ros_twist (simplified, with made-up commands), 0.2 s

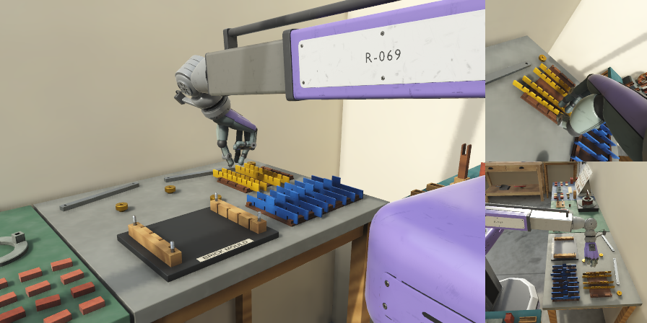R 754 -30 74, 0 0 -100, 18 -98 0, 10, tips 15 36 122, 24 62 122, 6 59 123, -9 32 79, -18 32 70. Base. Camera -74 434 337, 83 -49 -27, -51 -86 -1

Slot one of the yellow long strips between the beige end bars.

twist: {linear: {x: 0.115, y: -0.066, z: -0.046}, angular: {x: 0.00, y: 0.01, z: 0.03}}
gripper: {position: 0.008}
thumb: {thumb_x: 0.000, thumb_y: 0.000, thumb_z: 0.000}
index: {index_x: 0.002, index_y: -0.007, index_z: 0.001}
middle: {middle_x: 0.000, middle_y: 0.000, middle_z: 0.000}
ring: {ring_x: 0.000, ring_y: 0.000, ring_z: 0.000}
little: {little_x: 0.000, little_y: 0.000, little_z: 0.000}
cmd_vel: {linear: {x: 0.000, y: 0.000}, angular: {z: 0.00}}
